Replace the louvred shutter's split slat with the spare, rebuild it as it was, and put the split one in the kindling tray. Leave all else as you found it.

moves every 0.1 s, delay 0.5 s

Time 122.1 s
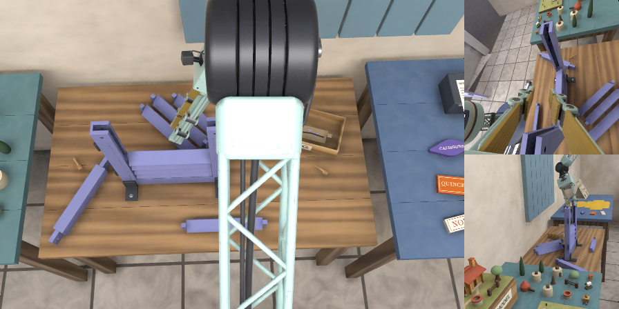C569 R470758359451581466496537593037e510600310

R524560488500499499500
R522564494
R521564495501499498500
R521565497
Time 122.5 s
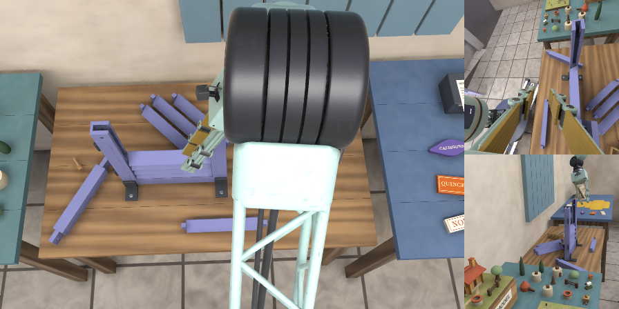C569 R479758340451582472496530595037e518591299

R521564497502500498500
R520564497
R520563496503500498500
R520563496
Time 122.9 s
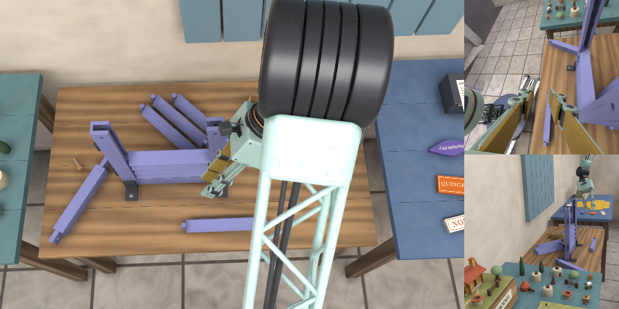C569 R489782334450582472495530595037e526606315

R519557496503500497500
R516549497
R511535498
R508524499502501498500
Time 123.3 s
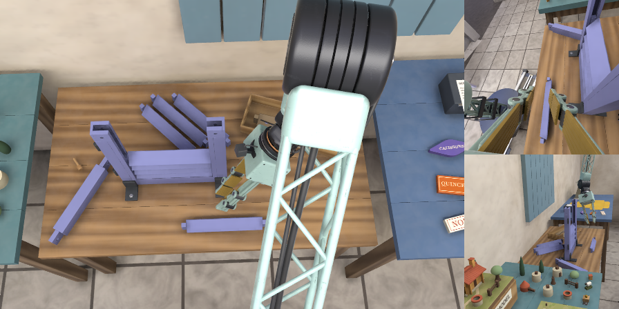C569 R498812333449582472494529596037e536627331

R504513500
R502505500502500498500
hold
hold
